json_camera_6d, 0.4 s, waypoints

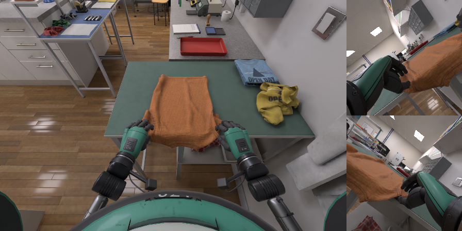R 178 70 538, -14 -8 99, -16 -98 -10, 21, tips 15 28 125, 21 65 125, 4 65 126, -12 65 122, -28 67 109. L -92 67 535, 19 -8 98, -19 97 11, 22, tips 15 -28 124, 21 -65 125, 4 -65 125, -13 -65 121, -28 -67 110. Base. Head 0 52. Camera 1412, 0 -59 -80
{"right": {"position": [0.178, 0.070, 0.538], "rotation": [-0.977, 0.172, -0.123, -0.160, -0.982, -0.099], "gripper": 0.021, "thumb": [0.015, 0.028, 0.125], "index": [0.021, 0.065, 0.125], "middle": [0.004, 0.065, 0.126], "ring": [-0.012, 0.065, 0.122], "little": [-0.028, 0.067, 0.109]}, "left": {"position": [-0.092, 0.067, 0.535], "rotation": [0.963, 0.212, -0.166, -0.195, 0.974, 0.114], "gripper": 0.022, "thumb": [0.015, -0.028, 0.124], "index": [0.021, -0.065, 0.125], "middle": [0.004, -0.065, 0.125], "ring": [-0.013, -0.065, 0.121], "little": [-0.028, -0.067, 0.110]}, "base": [0.000, 0.000, 0.000], "head": [0.000, 0.908]}

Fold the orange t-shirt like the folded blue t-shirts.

{"right": {"position": [0.183, 0.077, 0.530], "rotation": [-0.976, 0.177, -0.131, -0.160, -0.979, -0.126], "gripper": 0.041, "thumb": [0.015, 0.017, 0.125], "index": [0.021, 0.076, 0.125], "middle": [0.004, 0.076, 0.126], "ring": [-0.012, 0.077, 0.122], "little": [-0.028, 0.079, 0.109]}, "left": {"position": [-0.098, 0.075, 0.526], "rotation": [0.958, 0.230, -0.171, -0.207, 0.968, 0.142], "gripper": 0.042, "thumb": [0.015, -0.017, 0.124], "index": [0.021, -0.076, 0.125], "middle": [0.004, -0.076, 0.125], "ring": [-0.013, -0.077, 0.121], "little": [-0.027, -0.079, 0.110]}, "base": [0.000, 0.000, 0.000], "head": [0.000, 0.908]}
